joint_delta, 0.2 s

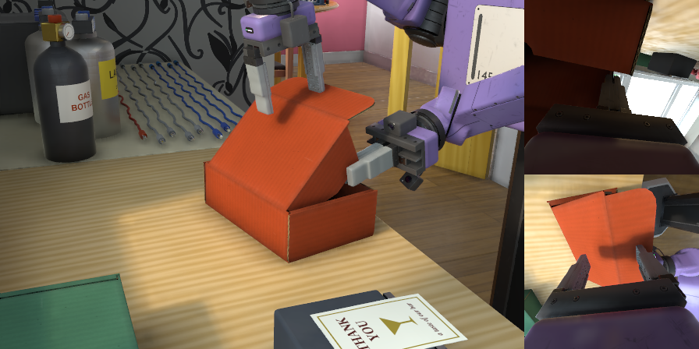R joints 117 13 68 61 -8 -123 -4, 550 -77 920, -21 0 -98, -98 -1 21, 83. L joints 102 22 61 124 -129 -115 158, 527 39 830, 97 3 -23, -4 100 -4, 2. Torso joints 570. Base. Camera 1050 607 1119, -51 -78 -36, -84 55 0

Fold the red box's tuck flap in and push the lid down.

R478519496545449558482490 L502501505498509506493498 B500500500
